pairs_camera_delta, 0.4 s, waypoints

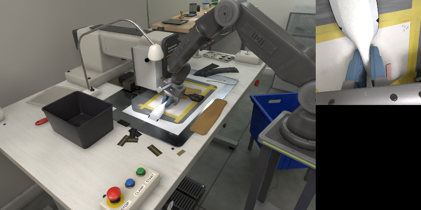R 40 -9 1005, -33 77 54, -80 -53 26, 11. Camera 1341, -5 -84 -53

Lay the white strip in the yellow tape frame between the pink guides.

position x=+3 y=-5 z=+7 rotation rx=-0.5 ry=+1.6 rz=+1.0 grip=-1
